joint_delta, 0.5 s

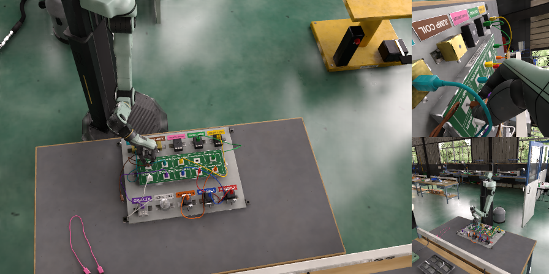R joints 66 21 112 43 -97 -93, 437 -458 870, 34 -52 -78, 84 55 0, 1, tips 18 42 149, 21 69 151, 8 54 76, -14 52 67. Torso joints 513. Base. Camera 902 -1220 2754, -13 47 -87, 92 39 8

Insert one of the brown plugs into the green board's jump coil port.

R501497497500504495499t503513496i502486496m500500501r500499501
